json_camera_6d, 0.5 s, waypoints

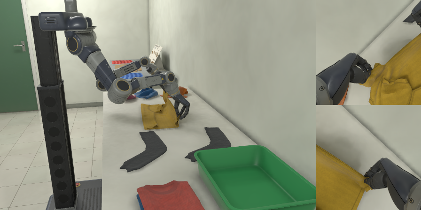R 121 62 1500, -16 95 27, 97 9 24, 0, tips 13 40 124, 22 49 125, 4 51 126, -13 47 121, -28 49 109. L 52 -87 1744, 10 95 31, -99 9 5, 0, tips 14 -50 120, 22 -57 126, 3 -58 127, -13 -49 122, -28 -51 109. Base. Camera 1377, -1 -95 -31
{"right": {"position": [0.121, 0.062, 1.500], "rotation": [-0.200, -0.300, 0.933, 0.968, 0.090, 0.236], "gripper": 0.000, "thumb": [0.013, 0.040, 0.124], "index": [0.022, 0.049, 0.125], "middle": [0.004, 0.051, 0.126], "ring": [-0.013, 0.047, 0.121], "little": [-0.028, 0.049, 0.109]}, "left": {"position": [0.052, -0.087, 1.744], "rotation": [-0.014, 0.309, -0.951, -0.994, 0.094, 0.046], "gripper": 0.000, "thumb": [0.014, -0.050, 0.120], "index": [0.022, -0.057, 0.126], "middle": [0.003, -0.058, 0.127], "ring": [-0.013, -0.049, 0.122], "little": [-0.028, -0.051, 0.109]}, "base": [0.000, 0.000, 0.000]}

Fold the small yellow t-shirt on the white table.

{"right": {"position": [0.104, 0.055, 1.493], "rotation": [-0.191, -0.298, 0.935, 0.980, 0.000, 0.200], "gripper": 0.000, "thumb": [0.022, 0.082, 0.099], "index": [0.018, 0.025, 0.112], "middle": [0.005, 0.038, 0.118], "ring": [-0.013, 0.047, 0.121], "little": [-0.027, 0.049, 0.109]}, "left": {"position": [0.025, -0.081, 1.742], "rotation": [0.072, 0.319, -0.945, -0.986, 0.165, -0.020], "gripper": 0.000, "thumb": [0.020, -0.078, 0.102], "index": [0.019, -0.032, 0.114], "middle": [0.005, -0.043, 0.119], "ring": [-0.013, -0.049, 0.122], "little": [-0.028, -0.051, 0.109]}, "base": [0.000, 0.000, 0.000]}
